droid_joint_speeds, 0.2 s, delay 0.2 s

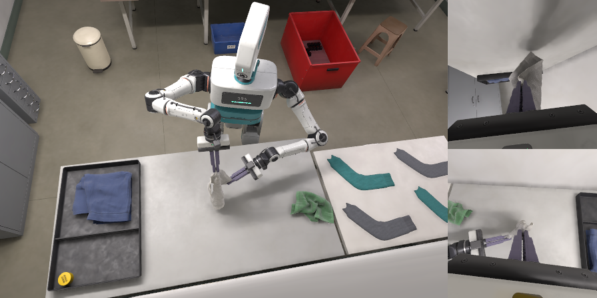R joints 116 32 -83 93 95 -91 55, 534 -101 343, 43 14 -89, 16 -98 -8, 4. L joints 52 42 -65 116 -129 32 12, 514 -29 143, 49 -78 -38, 85 52 2, 3. Torso joints 321. Base. Camera 987 -107 1429, -45 3 -89, -7 100 7

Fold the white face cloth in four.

[-0.01, 0.11, 0.04, 0.15, 0.00, 0.04, 0.00, 1.00, 0.43, 0.19, -0.07, 0.16, 0.46, 0.43, -0.07, 1.00, 0.001, 0.000, 0.000, 0.00]
